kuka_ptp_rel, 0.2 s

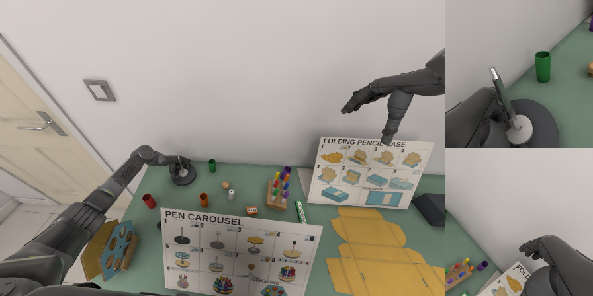R joints 88 70 -52 117 87 -91 30, 405 -301 459, 0 0 -100, 97 26 0, 96, tips 15 -12 123, 21 106 124, 4 106 125, -13 107 122, -28 104 102. L joints 33 33 -31 60 81 -59 -28, 519 239 22, -22 -35 -91, -87 49 2, 32, tips 15 -14 108, 16 -79 109, 6 -43 73, -9 -39 63, -21 -39 58. Torso joints 396. Base. Head 5 46. Camera 71 6 689, 69 6 -72, 9 -100 0

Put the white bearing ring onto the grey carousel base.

L: PTP_REL {A1 -0.01, A2 0.25, A3 0.07, A4 0.40, A5 0.01, A6 -0.19, A7 0.27}
L: GRIP(32.0)
L: SET_middle({middle_x 0.0, middle_y 0.0, middle_z 1.5})
L: SET_ring({ring_x -0.7, ring_y -0.4, ring_z 1.1})
